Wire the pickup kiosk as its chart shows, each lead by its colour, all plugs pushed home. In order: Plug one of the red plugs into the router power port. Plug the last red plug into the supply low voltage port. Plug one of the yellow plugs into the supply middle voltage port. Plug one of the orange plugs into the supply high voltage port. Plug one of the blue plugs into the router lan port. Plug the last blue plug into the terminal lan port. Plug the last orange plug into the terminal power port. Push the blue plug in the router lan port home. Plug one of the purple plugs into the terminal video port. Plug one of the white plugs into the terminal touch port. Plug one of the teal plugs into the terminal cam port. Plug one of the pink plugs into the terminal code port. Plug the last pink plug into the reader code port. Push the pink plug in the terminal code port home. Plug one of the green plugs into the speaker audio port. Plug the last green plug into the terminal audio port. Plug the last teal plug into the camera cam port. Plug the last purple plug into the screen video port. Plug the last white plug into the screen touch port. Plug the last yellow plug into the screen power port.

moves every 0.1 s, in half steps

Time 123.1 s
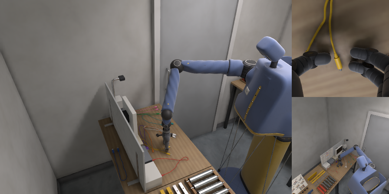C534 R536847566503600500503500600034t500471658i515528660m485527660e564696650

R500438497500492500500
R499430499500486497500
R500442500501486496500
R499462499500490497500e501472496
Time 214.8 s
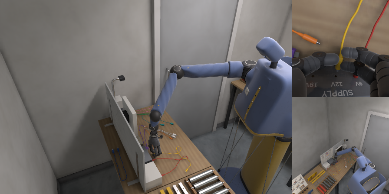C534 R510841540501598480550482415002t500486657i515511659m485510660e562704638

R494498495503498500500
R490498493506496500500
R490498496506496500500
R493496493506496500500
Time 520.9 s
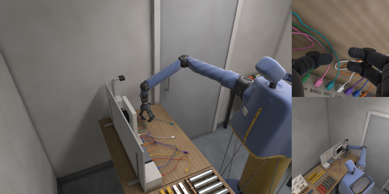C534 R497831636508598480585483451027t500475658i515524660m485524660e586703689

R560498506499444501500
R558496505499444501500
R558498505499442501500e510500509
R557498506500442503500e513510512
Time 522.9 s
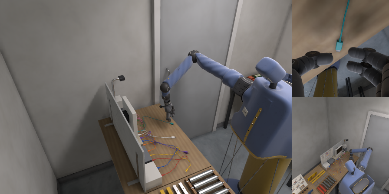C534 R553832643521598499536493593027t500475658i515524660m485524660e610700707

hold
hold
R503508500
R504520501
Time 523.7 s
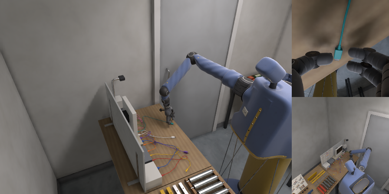C534 R553844644522598500536492593027t500475658i515524660m485524660e606705705

R504536501
R503520500e500516503
R503508497e501518501
Re500506500
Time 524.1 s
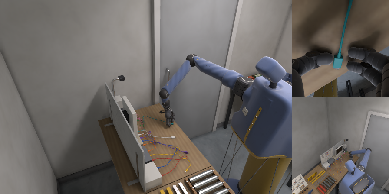C534 R553849645521598500537492593026t500475658i515523659m485524660e606709705

Rm500499500
Rt500502500i500498500m500498499
Rt500505498i500496499m500495498
R504500496t500510495i500491497m500491496
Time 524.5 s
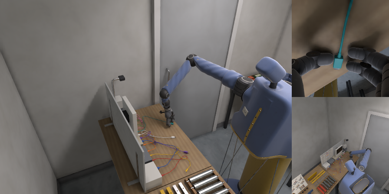C534 R553849645521598500537492593024t500476658i515523659m485523659e606709705

R504498493t500515493i500487495m500488495
Rt500512495i500489496m500489496
Ri500492498
Rt500508497i500495499m500491497
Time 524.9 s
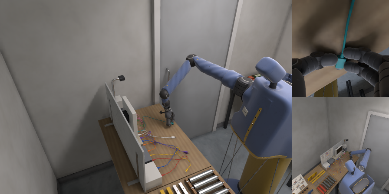C534 R553850644521598500537492593010t500483656i515514657m485518658e606709705

Rt500510496i500493498m500489497
Rt500512494i500491497m500487495
Rt500514493i500490496m500485494
Ri500489495
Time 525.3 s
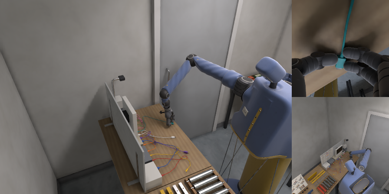C534 R553849644521598500537492593009t500484656i515513658m485517659e606709705

hold
Rt500515492m500484493
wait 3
Ri500488494
hold
R503494500
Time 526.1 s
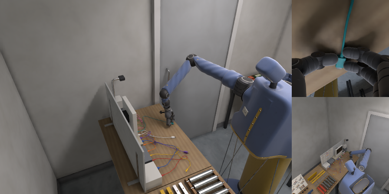C534 R553849644521598500537492593008t500484657i515513659m485517660e606709705

R503476500
R500452500500504500500
R497424500500516500500t500513493i500492496m500487494
R493408502499526499500
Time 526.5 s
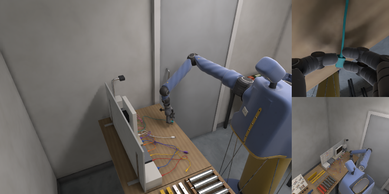C534 R553843644521598499540493592008t500484658i515512659m485517660e610707708

R490404505500532497500t500514492i500490495m500485493
R482410508500536497500t500516490i500488494m500483492
R469418513500540497500t500517489i500488493m500483491e516484506
R458432519498542496500i500487493e504480501
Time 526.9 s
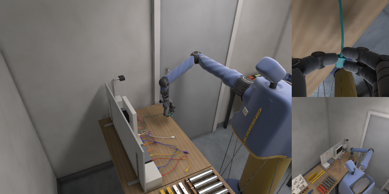C534 R549823646520598493561493579008t500484659i515512660m485517661e617704711

R444446525498544496500m500482491
R436458528499544499500
R435472530499546499500
R433476531499546499500
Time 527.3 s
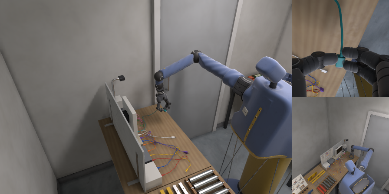C534 R535812652518597484585493551008t500484659i515512660m485516661e616702710

R433480531499546501500
R432478530499548501500
R435478530499548501500
R435478530499548501500
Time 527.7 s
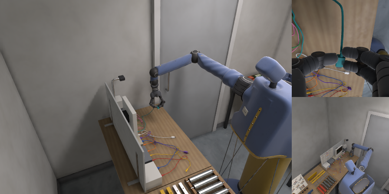C534 R520809659511597477598493519008t500484659i515512660m485516661e613702709

R438480529499548501500e487494491
R438480529500548503500
R436478528500548503500
R436478528499548501500
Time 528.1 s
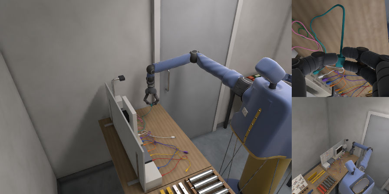C534 R505805666502596473598493483008t500484659i515512660m485516661e611701707

R435480530499546501500
R432478530499546504500
R432478530500546503500
R432478530500544503500
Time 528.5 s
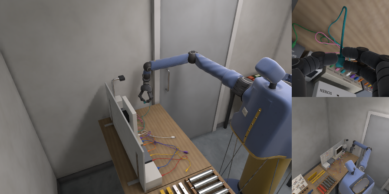C534 R490801673492596473587493450008t500484659i515512660m485516661e606701704

R430478528502544504500
R429476530502542504500e464494475
R423478527500540503500
R417484519500538503500
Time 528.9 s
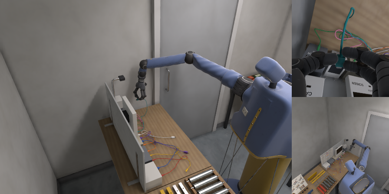C534 R474797679483596476567493426008t500484659i515512660m485516661e598699699

R411494505502536504500
R409498492502530504500
R413504480503518503500
R424508473503508503500
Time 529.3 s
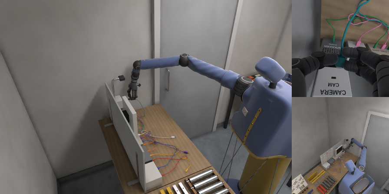C534 R454798679478595480550493414008t500484659i515512660m485516661e583701686

R447506475
R473502486
R493496493t500517489
Rt500514492i500490495m500485493
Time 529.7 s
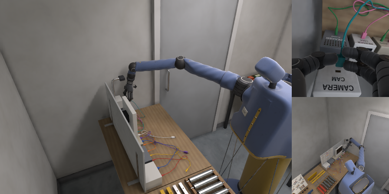C534 R446799676477595481549494413008t500484659i515512660m485516661e576702679

Rt500513492i500491495m500486493
hold
hold
R503498497
